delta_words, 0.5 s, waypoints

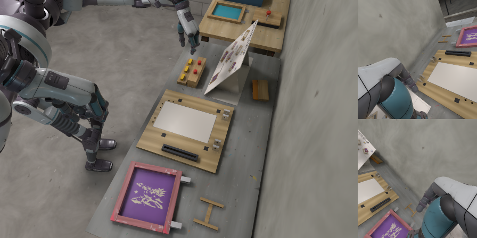R -230 479 338, 0 100 0, 100 0 0, 29, tips 21 22 153, 22 90 155, 9 54 93. L 43 703 898, 1 100 -1, -60 2 80, 32, tips 21 -21 153, 22 -92 155, 9 -54 93. Base. Camera 997, 0 82 57, 100 0 0

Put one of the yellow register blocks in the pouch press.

R right 0 tipaway 0 close 3t501503501i500501500m500500500 L left 12 down 118 away 46 cw 34 close 4t500497500i499500500m500500500 B500500500
